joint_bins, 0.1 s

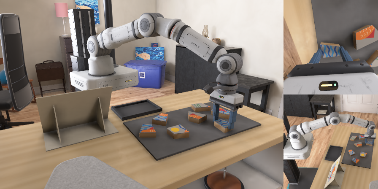R joints -9 69 48 0 63 108, 786 119 813, 0 0 -100, -99 15 0, 61. Torso joints 490. Base. Camera 1161 -562 1179, -75 58 -33, 62 78 -3

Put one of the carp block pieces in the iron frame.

128 127 128 128 129 128 130 128 128 128 128
